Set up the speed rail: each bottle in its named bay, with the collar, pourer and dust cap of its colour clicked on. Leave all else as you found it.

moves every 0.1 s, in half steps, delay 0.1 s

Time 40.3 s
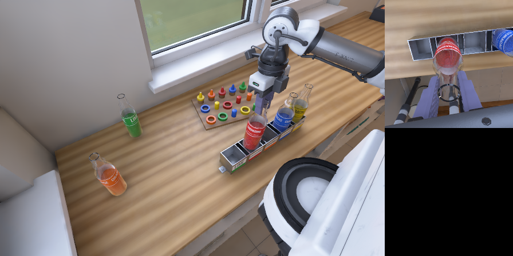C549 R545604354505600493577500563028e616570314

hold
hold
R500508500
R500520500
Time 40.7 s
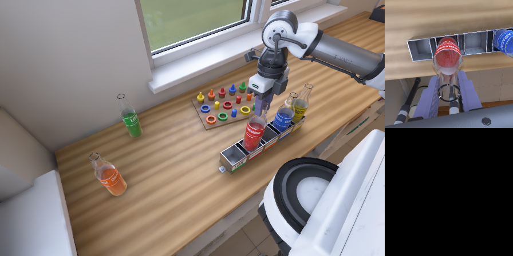C549 R544605354505600493577501563028e616571314

R500534500
R500540500e507516498
R498538499e507516498
R500530497e504512498
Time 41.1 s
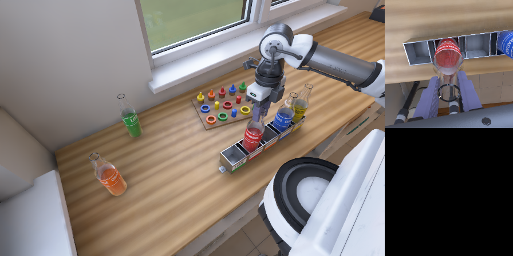C549 R544613354505600493577501563028e617574314

R500522500e504510498
R500516500500500500528
R500508500
hold
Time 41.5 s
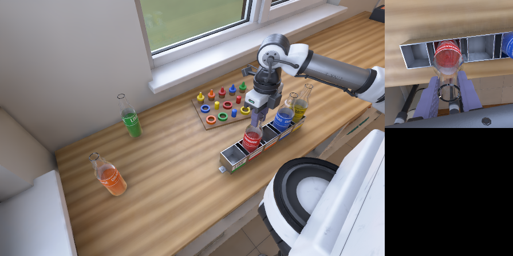C549 R544617354505600493577500563028e618576314

hold
hold
hold
hold
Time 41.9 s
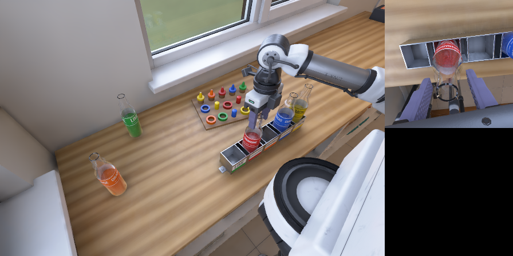C549 R544617354505600493577500563056e618576314

hold
hold
hold
R500486500
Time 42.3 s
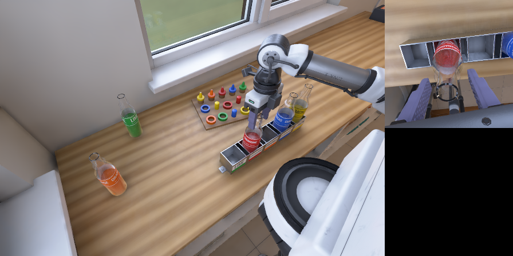C549 R544617354505600493577500563056e618576314

R499468502
R490452502
R475448505
R447462513
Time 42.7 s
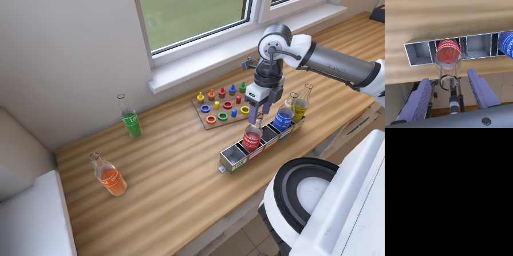C549 R542609355505600493577500563056e616571316

R418482520e446458565
R400494523
R396498525
R395498527
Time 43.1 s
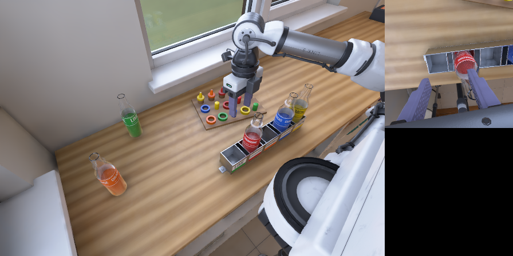C549 R524606360505600493577500564056e603564331

R392498527502502501500
R392498527e409474562
R393498525e407476555
R395498527e405482551
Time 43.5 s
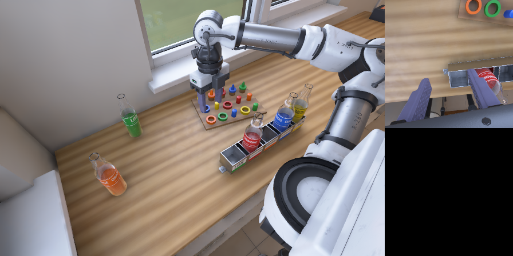C549 R501605365505600493578500563056e584559345

R395498527
R395498527
R395498527
R393498528
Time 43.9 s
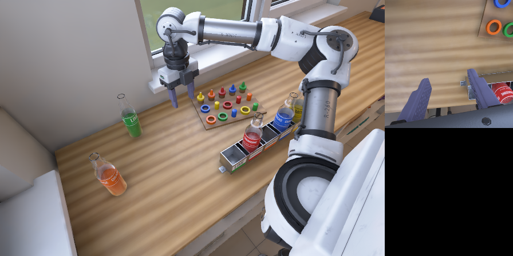C549 R479605371505600493578500563056e563558354

R393498528
R392498527
R395500527
R395500527501500498500e387504502
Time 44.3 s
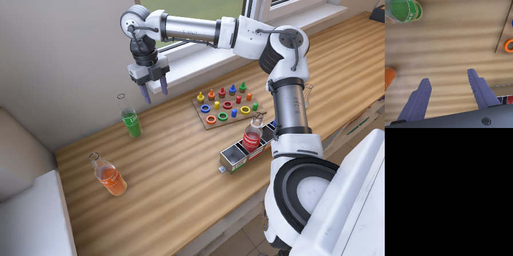C549 R457604377505600493578501563056e540559359

R396498528
R397496526
R404500524502500501500
R427500520
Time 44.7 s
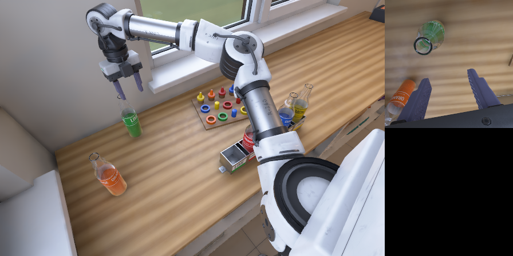C549 R436603382506600493578500563056e516561356

R452500514
R480500509
hold
hold
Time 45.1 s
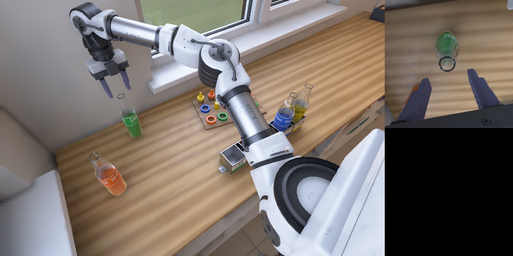C549 R429603384505600494578500563056e508563354

hold
hold
R492510509
R487522515
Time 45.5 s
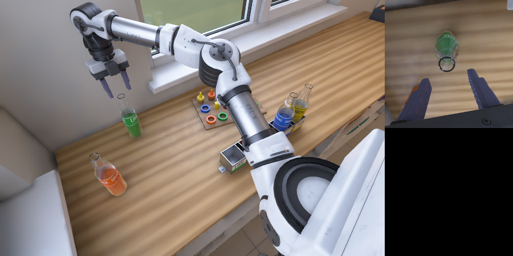C549 R429604384505600494578500563056e508563354

R490544512
R495560506
R500558503
R500544500500500500460
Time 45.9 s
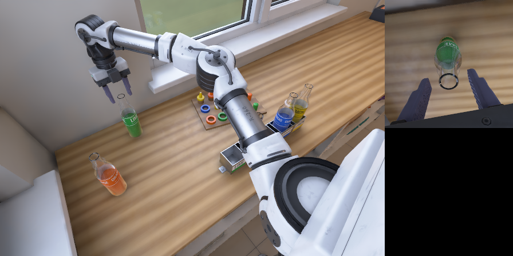C549 R428614386505600494578500563056e507568356

R500524500500500500460
R500510500500500500460
hold
R500500500500500500460
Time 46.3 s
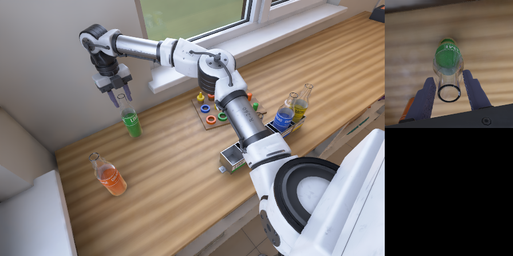C549 R428618386505600494578500563028e508570357

R500500500500500500472
hold
hold
hold
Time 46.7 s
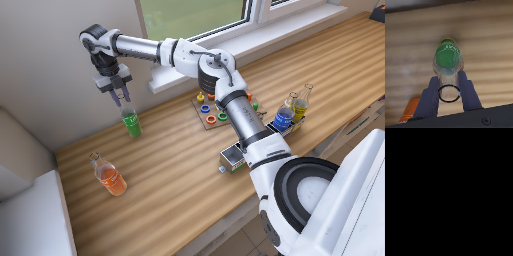C549 R428618386505600494578500563028e508570357

R500484500
R500464500
R500432500
R501408498
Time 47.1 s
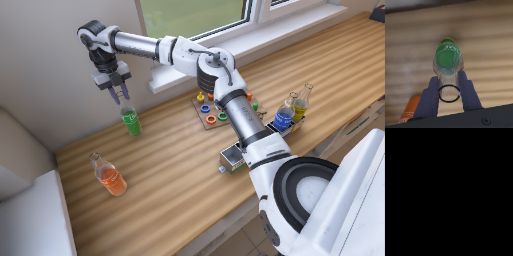C549 R428611386505600493578500563028e506567355

R511408493
R526426488
R556458479
R581482468e604470519
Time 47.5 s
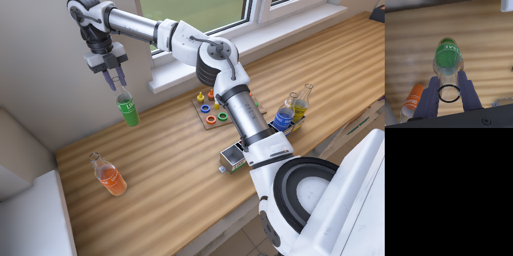C549 R433597384505600494578500563028e511560354

R597496461e621472517
R601498457e620478509
R601498457e617482501
R601498457e612490497
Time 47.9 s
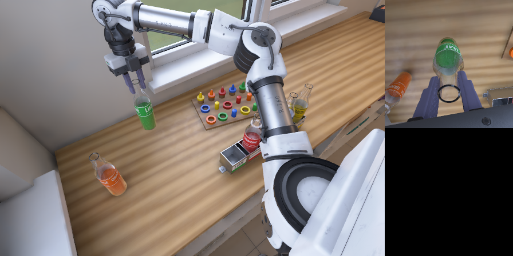C549 R453597375505600494578500563028e536555357

R601498457e608514501
R601498457e606522497
R601498457499500502500e605514486
R601498457e603506476
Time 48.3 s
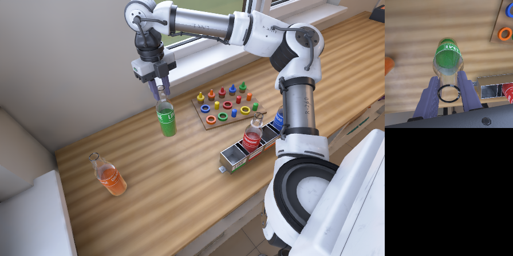C549 R474597366505600495578500563028e558557355

R604498456e601506469
R603500458e600508464
R601500457e597512458
R601498457e596510450
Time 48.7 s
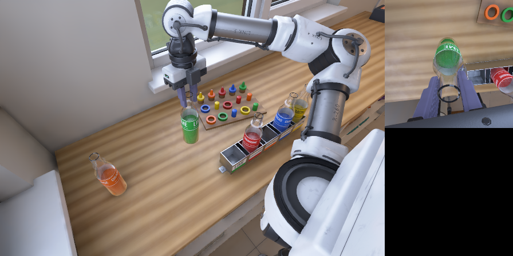C549 R495597357505600495578500563028e579559348

R603498458e598504436
R601498459e593510432
R599498460e586522434
R592498462e578530437
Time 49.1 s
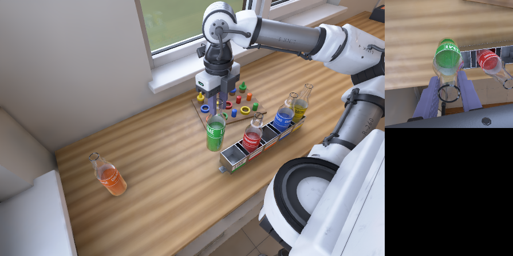C549 R516598348505600495578499563028e598562335

R571498471e559524448
R545498480e538502454
R520498491e520492470
R508498496
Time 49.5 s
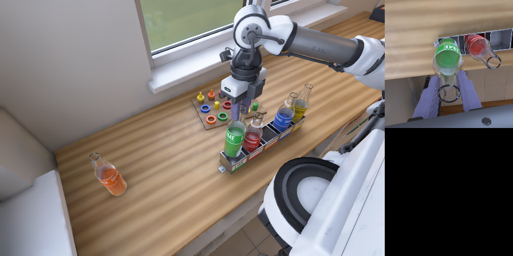C549 R526598344505600494578500563028e607564325

hold
hold
hold
hold
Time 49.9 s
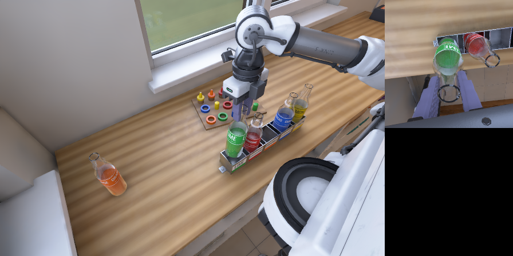C549 R527598344505600494578500563028e607564325

hold
R501504498
R504512495
R505520497
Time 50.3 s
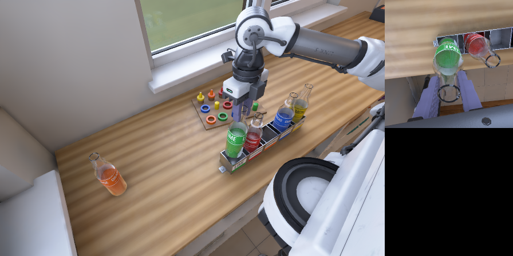C549 R527599343505600494578500563028e608565325

R501520498
R500520500
R500516500
R501508498
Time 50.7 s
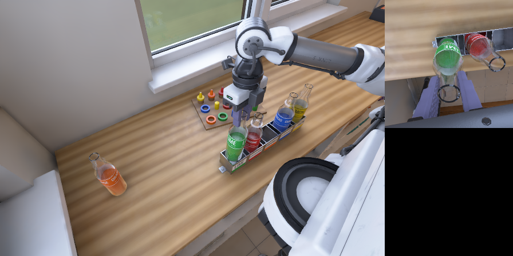C549 R527604343505600494578500563028e609567325

hold
R500498500
hold
hold
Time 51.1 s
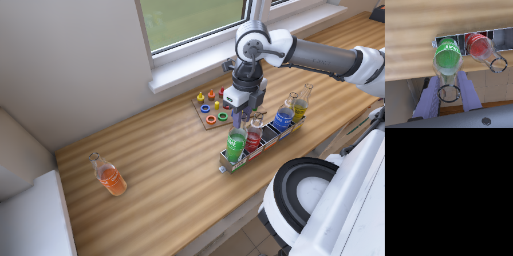C549 R527604343505600494578500563028e609568325

R500508500
R500520500e504506498
R500532500e506512499
R500538500e507516501
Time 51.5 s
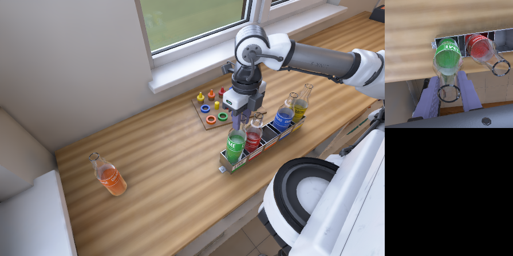C549 R527609343505600494578500563028e609569325

R500538500e506518502
R500530497e504514501
R501520498e502510501
R500516500500500500528e502506501
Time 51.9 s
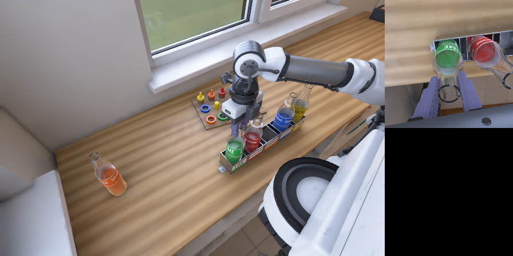C549 R527616343505600494578500563028e610572325

R500510500
hold
hold
hold
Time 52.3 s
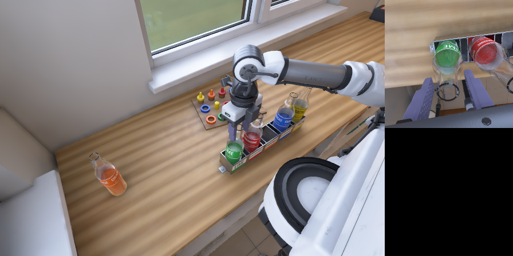C549 R527617343505600494578500563056e611573325

hold
hold
hold
R500482500
